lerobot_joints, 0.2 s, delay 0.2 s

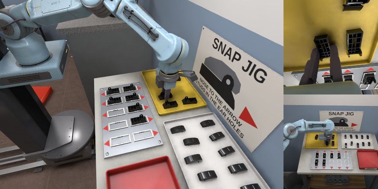R joints 19 73 -43 54 23 78 99, 621 -394 23, 0 0 -100, 4 -100 0, 21. Torso joints 517. Camera 431 -810 442, 16 72 -68, 97 -23 -2
{"j1.pos": 19.1, "j2.pos": 73.0, "j3.pos": -42.5, "j4.pos": 54.4, "j5.pos": 22.8, "j6.pos": 78.3, "j7.pos": 99.4, "grip.pos": 29, "t1.pos": 517.4}

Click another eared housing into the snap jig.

{"j1.pos": 18.1, "j2.pos": 65.6, "j3.pos": -43.8, "j4.pos": 67.2, "j5.pos": 23.9, "j6.pos": 74.8, "j7.pos": 93.4, "grip.pos": 0, "t1.pos": 517.3}
